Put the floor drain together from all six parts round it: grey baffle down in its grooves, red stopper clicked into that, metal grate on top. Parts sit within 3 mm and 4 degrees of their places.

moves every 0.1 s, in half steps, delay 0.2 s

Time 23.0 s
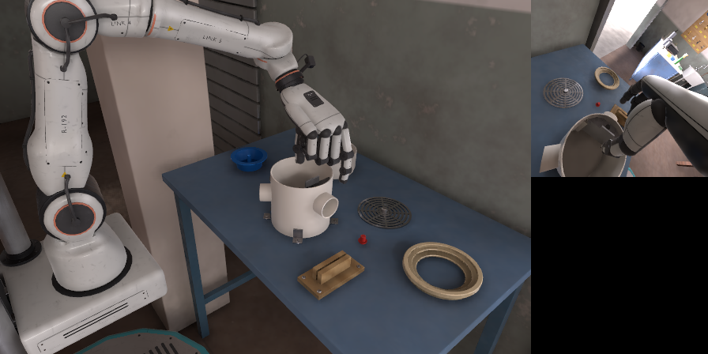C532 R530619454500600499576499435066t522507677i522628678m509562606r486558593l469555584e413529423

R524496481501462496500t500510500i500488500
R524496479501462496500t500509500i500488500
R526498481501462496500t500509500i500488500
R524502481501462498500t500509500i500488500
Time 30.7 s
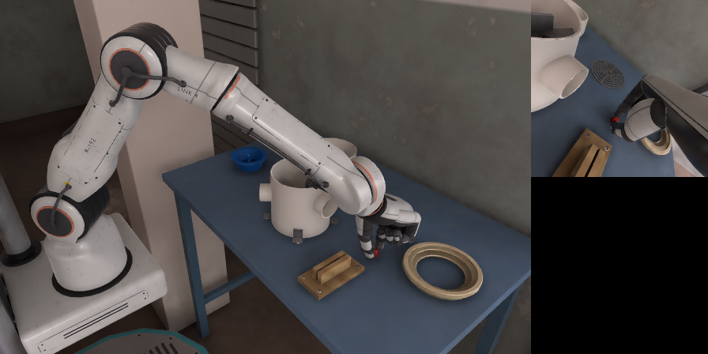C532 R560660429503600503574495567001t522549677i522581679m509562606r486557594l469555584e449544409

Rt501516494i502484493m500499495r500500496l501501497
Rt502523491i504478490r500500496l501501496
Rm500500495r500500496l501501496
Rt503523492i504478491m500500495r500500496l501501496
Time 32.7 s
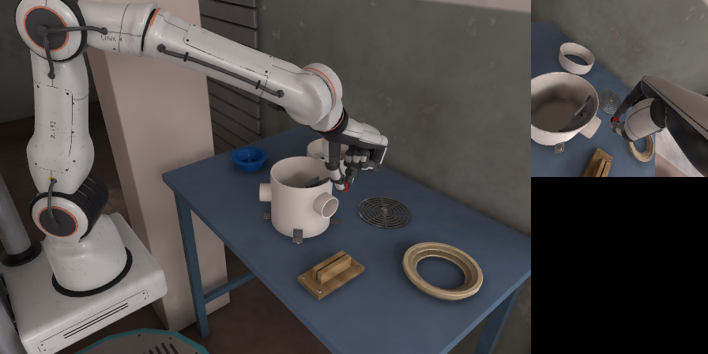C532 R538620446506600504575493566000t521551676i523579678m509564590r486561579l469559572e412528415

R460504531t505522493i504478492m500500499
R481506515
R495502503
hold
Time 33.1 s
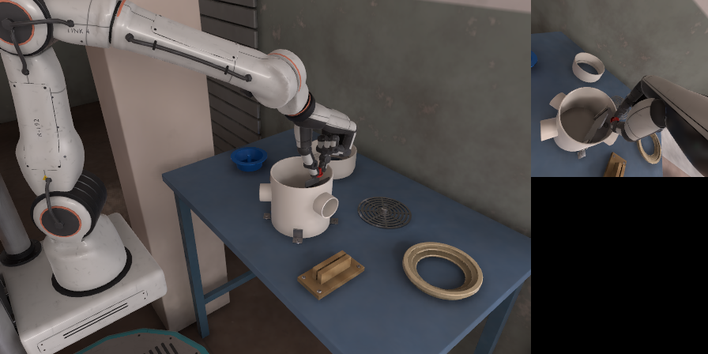C532 R526620455505600503575494566000t521551676i524579678m509564589r486561580l469559572e403528416

hold
hold
hold
hold
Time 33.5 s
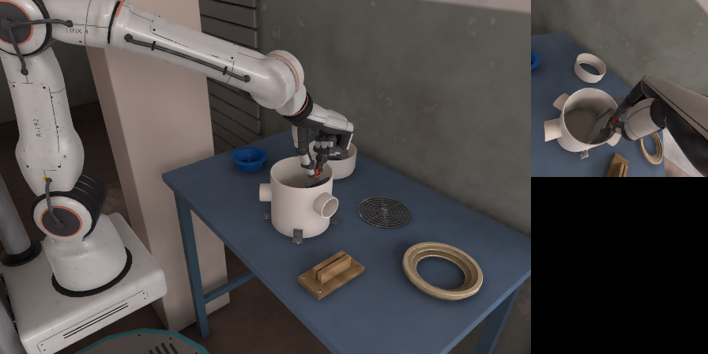C532 R526620455504600504574494567000t522551676i524579679m509564589r486561579l469559572e404528416

R501506498
R503516495
R503520495
R503520495
R501518498
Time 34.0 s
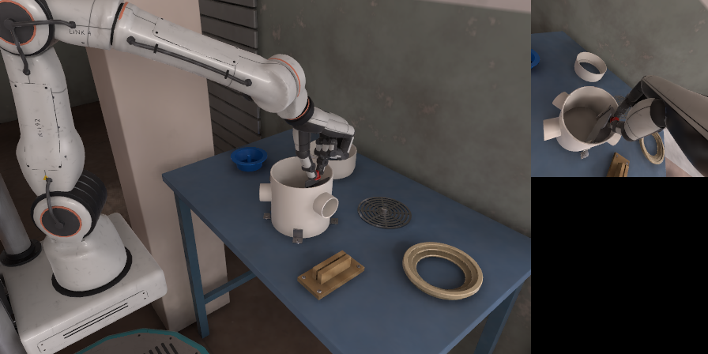C532 R527623455504600504574494567000t522551676i524579679m509564589r486561579l469559572e405528416

R500518500t505523492i503478491
R498512500500500498500
R498510500
R500506498
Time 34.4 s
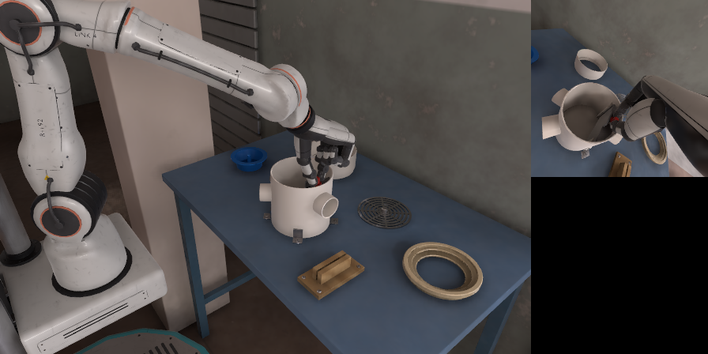C532 R527627455504600504574494567000t522551676i524579679m509564589r486561580l469559572e407528416

R500506498
R498506499
R498508500
hold
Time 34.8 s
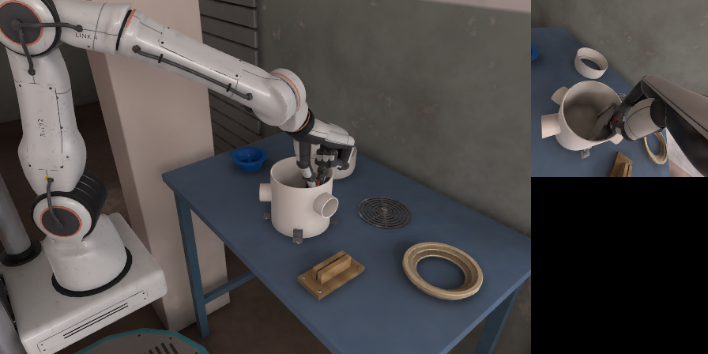C532 R527629454505600504574494566000t522551676i524579679m509564589r486561580l469559572e407528416

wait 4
R500500500
hold
hold
hold
Rt505523492
hold
hold
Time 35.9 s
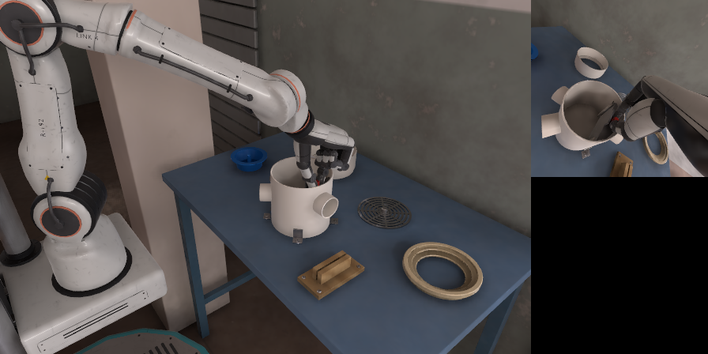C532 R527629454505600504574494566000t522551676i524579679m509564589r486561579l469559572e408528416

hold
Rt504516495i501484494
Rt501505499i500495499
Rt500499500i500501500
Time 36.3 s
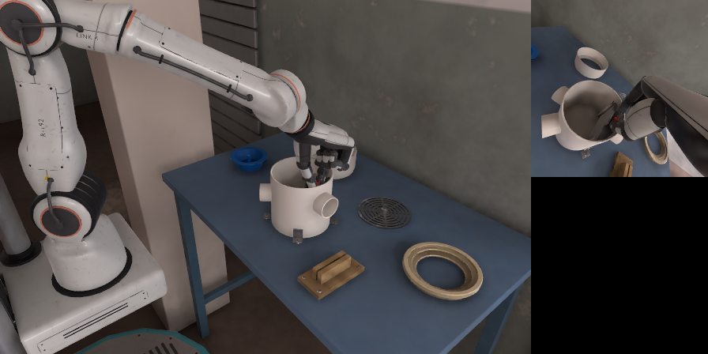C532 R527629454505600504574494566000t523551676i524579679m509564589r486561579l469559572e408528416

Rt500499500i501501500r501500500l499500500
Rt500498500i501501500
Rt500497500i500502500
Rt500493500i499507499m500500503r499499502l501500502
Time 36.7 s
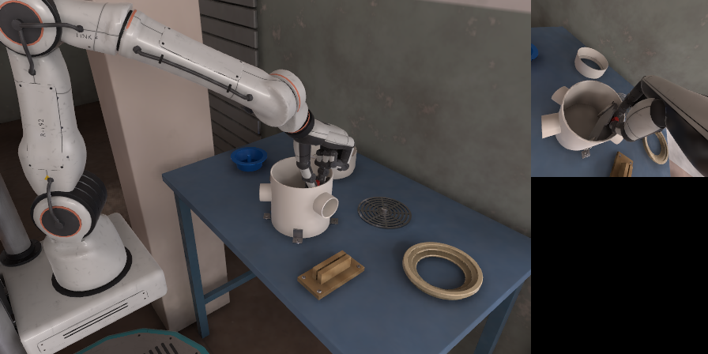C532 R527629454505600504574494566002t522550677i524581679m509564589r486560580l468559572e408528416

Rt499492500i498508499m500498507r499499505l502496504
Rt499492500i498505499m500496508r499498505l501498504
Rt499494500m499500507r500498509l501498507
R500496498t499495501m499501506l501499506
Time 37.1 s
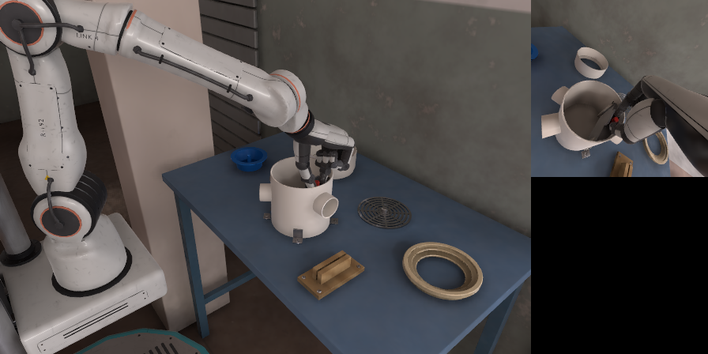C532 R527629455505600504574494566009t522545676i523588678m509563594r486559583l469557575e408528416

R500484498499500502500m500501506r500499506l501499505
R500470498495500505500t498496501m500500503r500500503
R500462500495500505500m500500503r500500503l500500502
R500464500495500505500t498499500m500500503l500500502
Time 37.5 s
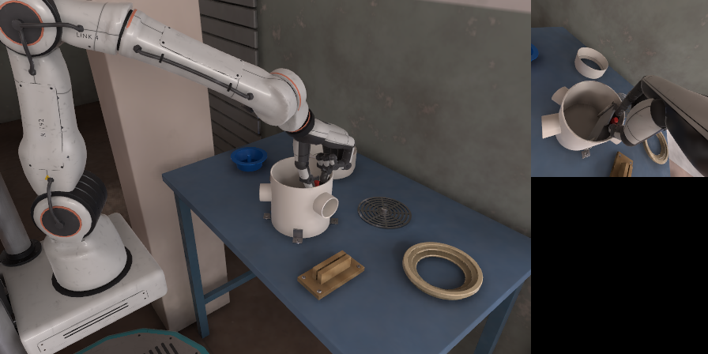C532 R527627455503600503575496566013t523541677i522589678m509562602r486557591l470555582e407528416

R500478500t500504500
Rt501505500
Rt501505500
hold
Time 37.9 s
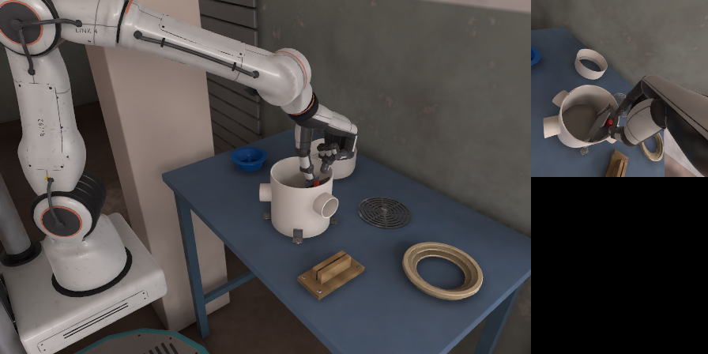C532 R527621454500600500575500566013t521541677i522589678m509562605r486557594l469555584e407528416

Ri500501501
Rt524508499i499516502m499500511r500499502
Rt557534486i500557496m497517547r499501529l501498509
Rt568559464i506591477m494580572r493544571l495513544
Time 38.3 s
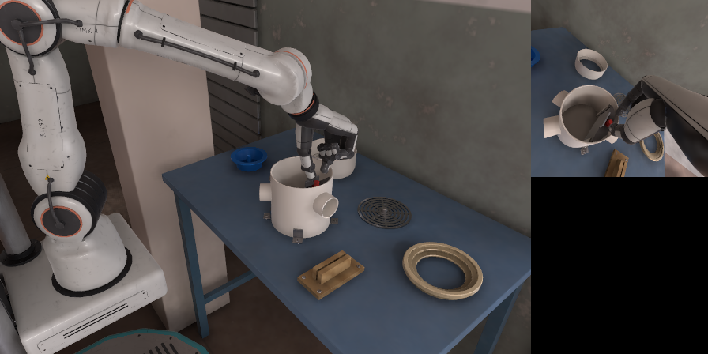C532 R527621454500600500575500567010t522545677i522590678m509562605r486557594l469555584e407528416

Rt544576444i514588463m494641535r489619560l480566562
Rt503571441i512550471m500633489r490642511l470612529
Rt485545462i510519484r496594479l478600491
Rt492518482i504505496r501523487l488547479
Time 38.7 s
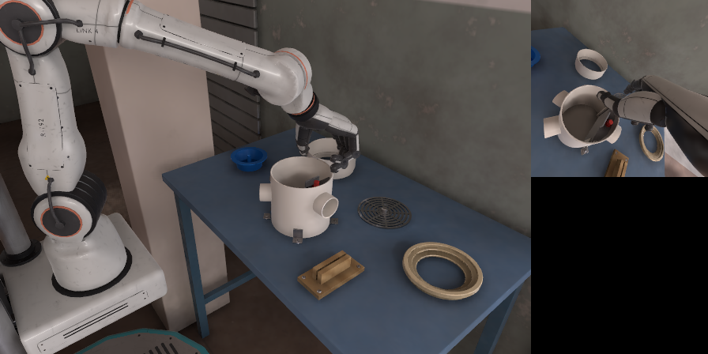C532 R527621454500600500575500567045t598615632i531689652m502673675r477638672l456592646e407528416

Rt495500502i497485514m501489509r501499500l497510492
Rt496479514i487442535m499426531r502467518l500487510
Rt482458520i487397535m501366501r506398509l512440520
Rt467441510i494398517m503372453r509371459l525396490
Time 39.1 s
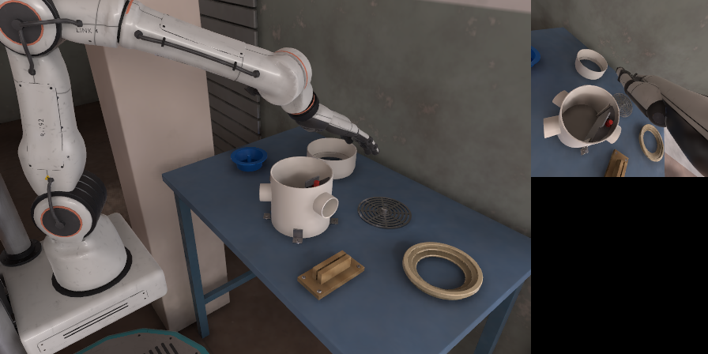C532 R527621454500600500575500567033t583643609i534689653m506706656r476691651l439667628e407528416

Rt455440493i500429498m503428430r508408430l524409450
Ri502469494m502480455r504468443l526458440
Rt483479496i500491498l509493469
R500498500500500502500t495496498i500496499m500500495r500499491l501499491
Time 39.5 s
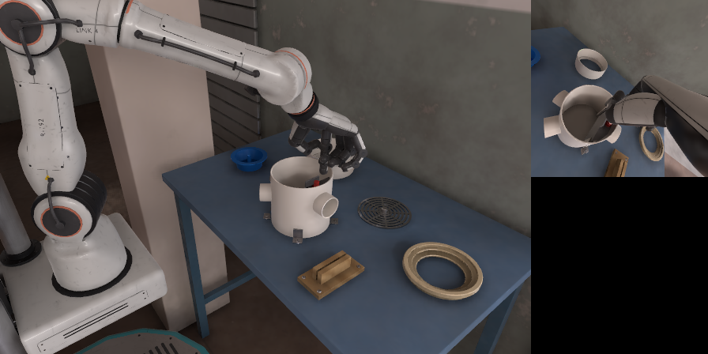C532 R527621454500600500575500566000t543576619i524574679m508563615r485558608l467557606e407528416

R498502500t497497498l501500496
R498512499l500500496
R498522499
R498520499i500499500
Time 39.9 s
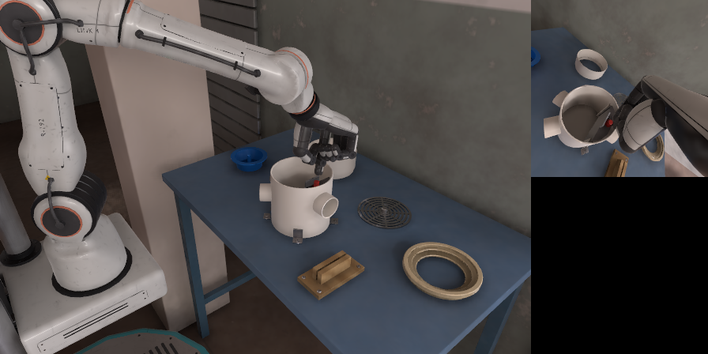C532 R527622454500600500575500566000t531564615i524569677m508562606r486557594l469555586e408528416

R498514500
R498510500
R498512499
R498516499i500502501
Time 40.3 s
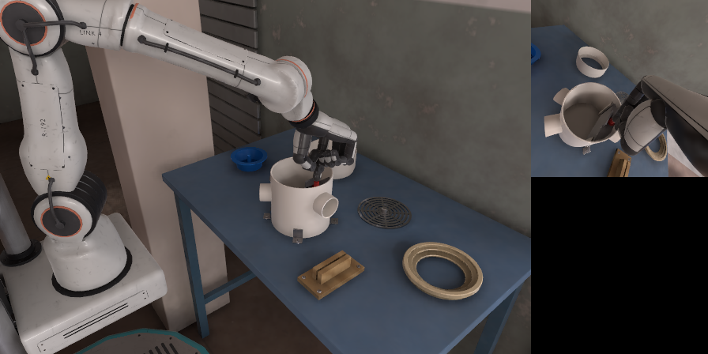C532 R527625454500600500575500566000t530563614i525567676m508562606r486557594l469555585e409528416

R498522499
R496526499i499503501
R493528498499498502500i499504501
hold
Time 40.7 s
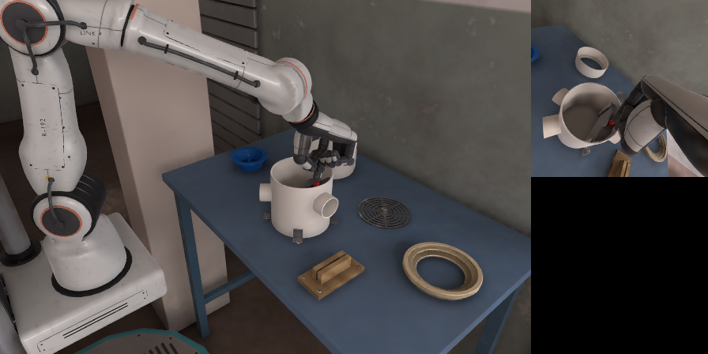C532 R528626455501600501575499566000t530563614i525566676m508562606r486557594l469555585e409528416

R495522497i499505502
R495502497
R495480497i499506502
R498464499
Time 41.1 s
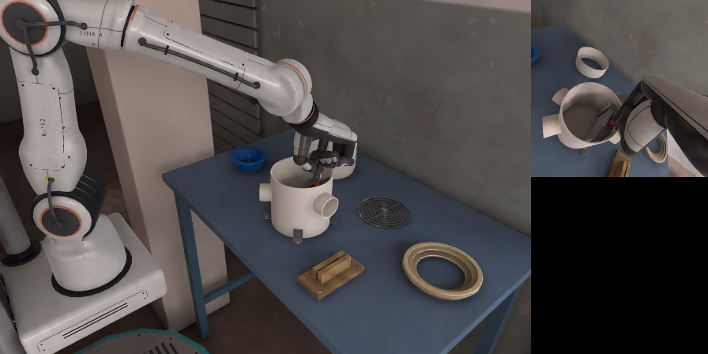C532 R528626455500600501574499567000t530562614i525566676m508562606r486557594l469555585e409528416

R498458499i500499500
R498474499
Ri500498499
Ri500499500
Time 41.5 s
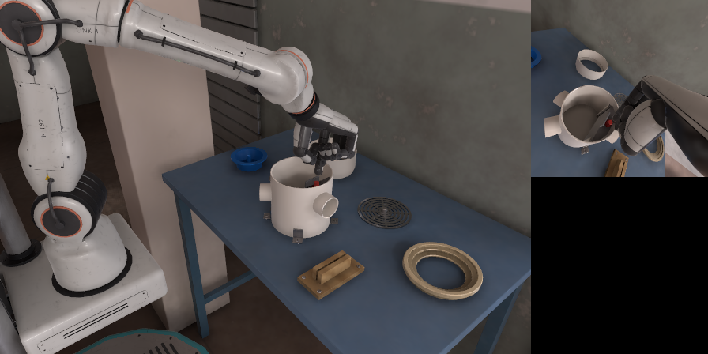C532 R527619454500600500574500567000t530563614i524570677m508562606r486557594l469555585e407528416

hold
hold
hold
Rt499500505i499508502m500500501
Rt496492534i497541506m499506516r500501510l500500503
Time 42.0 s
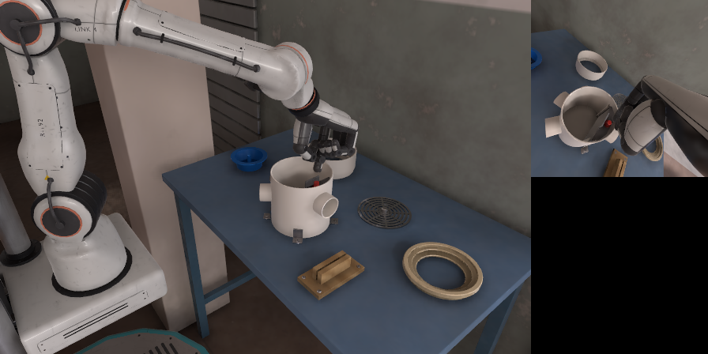C532 R527619454499600500574500567000t530563614i524568677m508562606r486557594l469555585e407528416

Rt494460557i499578496m497541547r497519543l500500524
Rt495417547i502599473m497597547r495574563l494535559
R500498500t494399505i504575465m498603525r496611543l488597550
Rt499425480i506534478m500574497r499601506l487621503
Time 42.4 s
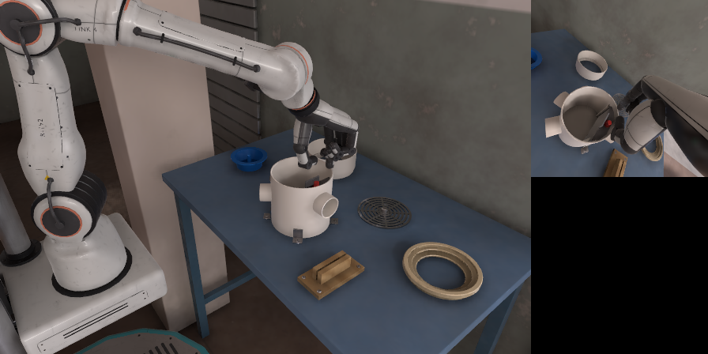C532 R527619454499600500574500567080t524524671i523645674m506604655r483578641l468557616e407528416

Rt499463477i506512489m501530492r502554487l490587470
Rt500488489i504504496m501515493r501520491l499533473
Rt499497496r500510493l501508490
Ri500499501m500503500r500504498l503500500
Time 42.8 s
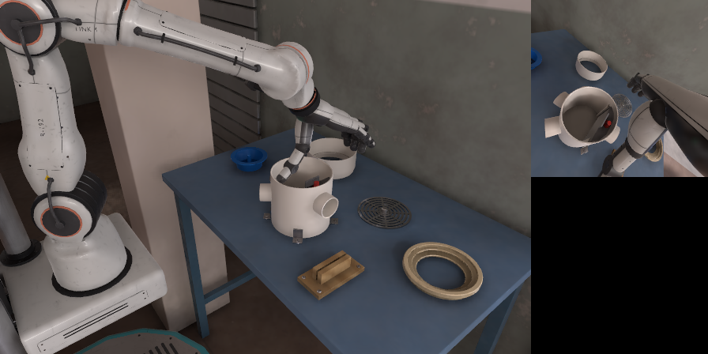C532 R527619454499600500574500567136t522448651i530684649m506680651r482679648l454677619e407528416

R502500514500496500500t500506503i500493508m500494508r500495506l503494508
R507500535500490500500t500510509i500488513m500488513r500489512l504489513
R514502561500480500500t500512512i500489511m500492508r500490510l502495506
R519502582500474500500t500506507m500494505l501496505
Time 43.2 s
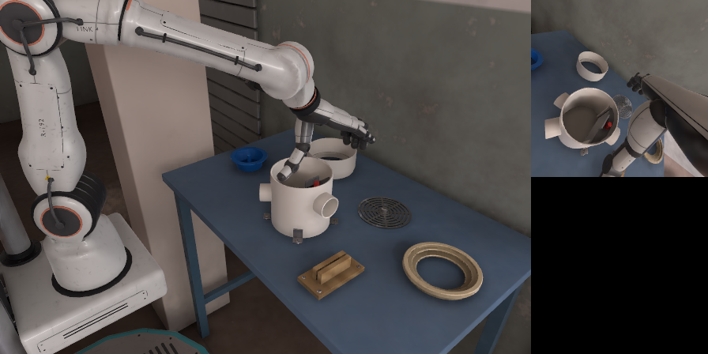C532 R528619458499600500572500570136t521453653i530678655m506678657r482678652l458673624e409528417

R523502597502470500500t500501502m500497502
R524502599502468500500t500501500i500498500m500499500
R524502599502468500500t500506502i500495502m500498500
R524502601503468497500t500502501i501500500m499500500
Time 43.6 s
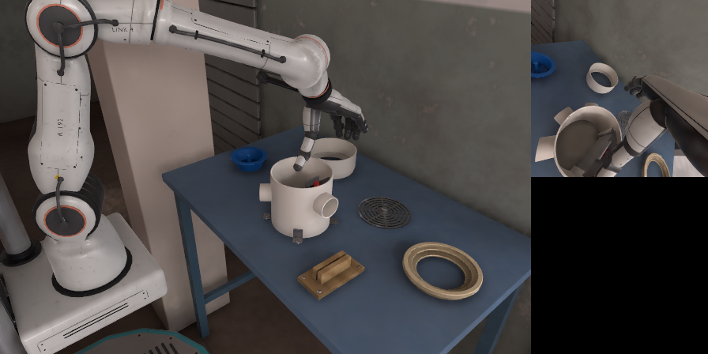C532 R532620478499600499555502584136t521459661i530671661m506672662r482672657l459667630e422531421

R525504603503468497500t500503501i500498501m500498501
R524508599504468499500t500507504i500496502m500497502
R523516597504468499500t500512506i499493503m500496502
R524526595504470499500t500509505m500497501
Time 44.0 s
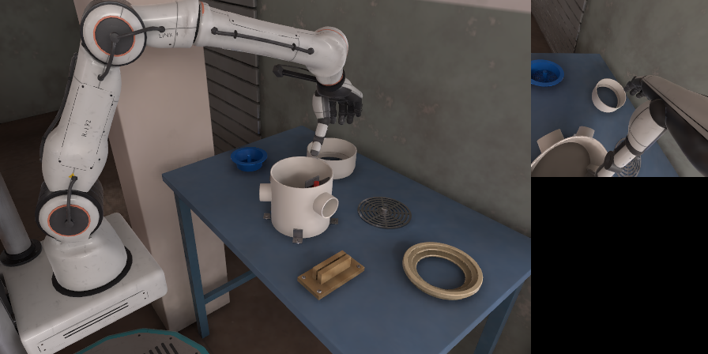C532 R538621500499600499532502595136t521464663i530667663m506670662r482672657l459667631e437538430

R524538593504472499500t500491496i500506497m500503499
R521550588504474499500t500488494
R518560578504476499500
R517564566504478499500i500502499
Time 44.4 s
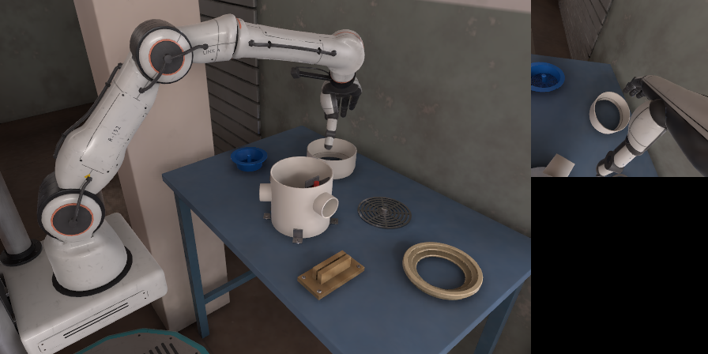C532 R542629521499600499510501599136t521463663i530669662m506671662r482672657l459667631e452552442

R513556550504484499500
R509542535503490497500
R504522517503494497500
R501508506
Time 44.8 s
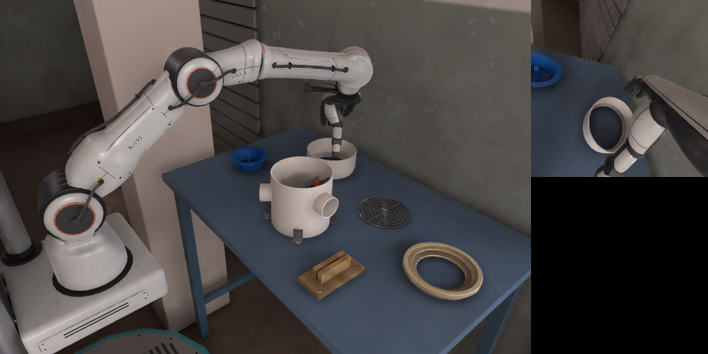C532 R545641533500600499497501600136t521461662i530671661m506672662r482672657l459667631e461565449

hold
hold
hold
hold
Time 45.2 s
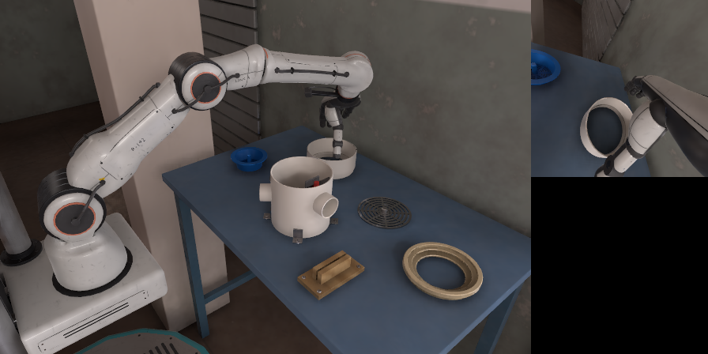C532 R545643534500600500496500600136t521461662i530671661m506672662r482672657l459667631e462566450

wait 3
R500496498
hold
R499498496
hold
hold
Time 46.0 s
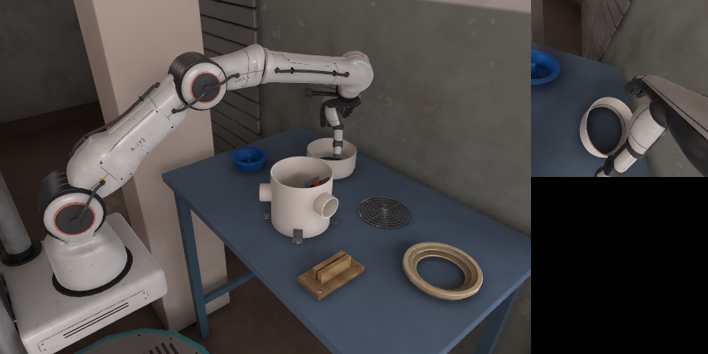C532 R545642533500600500496500600136t521461662i530671661m506672662r482672657l459667631e462566450

R498500500
R496514499
R493528498498500500500
R495536497
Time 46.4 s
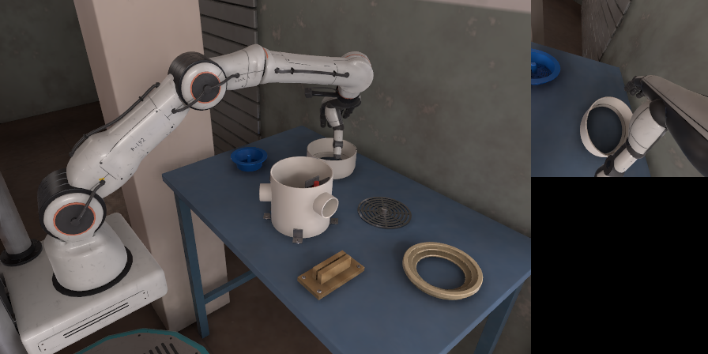C532 R545644533500600500496500600136t521461662i530671661m506672662r482672657l459667631e462566450

R498536499
R498532499
R498526499
R498514499
